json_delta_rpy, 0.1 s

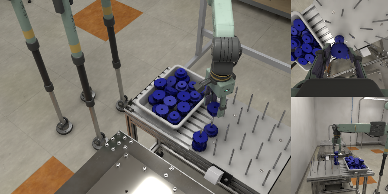R 728 -258 159, 1 1 -100, 73 -68 0, 50. Base. Camera 834 -974 1016, -30 59 -75, 91 40 -4

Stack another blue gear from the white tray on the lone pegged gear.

{"arm": {"position": {"x": 0.3, "y": 0.2, "z": -5.2}, "rotation": {"roll": -0.5, "pitch": 0.4, "yaw": 0.5}, "grip": 0.34}}
